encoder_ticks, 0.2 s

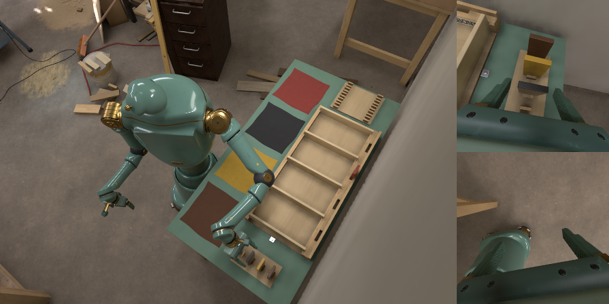R joints 3 -3 19 105 135 125 117, 342 -329 722, 0 0 -100, 0 -100 0, 110. L joints 57 45 -59 91 66 -119 138, 559 402 908, 30 55 -78, 88 -47 1, 82. Torso joints 341. Base. Camera 793 481 2396, -44 -14 -89, -12 99 -9
2080,2017,2259,3241,3582,3470,3381,110,2696,2563,1377,3086,2796,688,3621,82,341,0,0,2048

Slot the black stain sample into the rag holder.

2080,2017,2259,3241,3582,3470,3381,110,2690,2560,1371,3056,2765,734,3593,75,341,0,0,2048
